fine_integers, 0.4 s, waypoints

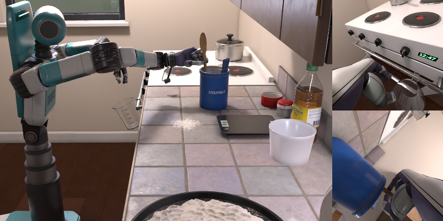R 772 -35 1098, 76 -64 9, 64 76 3, 0, tips 17 36 104, 19 60 104, 7 32 70, -8 28 65, -17 31 57. L 353 435 870, 16 -40 -90, -50 -82 27, 34, tips 15 -23 122, 23 -72 123, 6 -72 123, -9 -32 78, -18 -32 70. Camera 619 -1641 1519, -1 93 -37, 100 1 -1
77155,-3483,109801,5388,13989,-5416,0,1719,3606,10375,1875,5953,10397,677,3245,6971,-781,2827,6526,-1699,3119,5692,35315,43537,87012,26729,-6847,3629,3423,1512,-2281,12216,2331,-7193,12338,643,-7214,12286,-870,-3162,7793,-1826,-3246,6970

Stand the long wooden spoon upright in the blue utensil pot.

77165,-3494,109806,5387,13981,-5418,482,1719,2730,10378,1781,6676,10492,677,3245,7371,-775,2846,6815,-1699,3120,6000,35319,43538,87016,26728,-6849,3629,3442,1523,-2288,12217,2330,-7211,12340,644,-7261,12295,-871,-3149,7749,-1802,-3270,7030
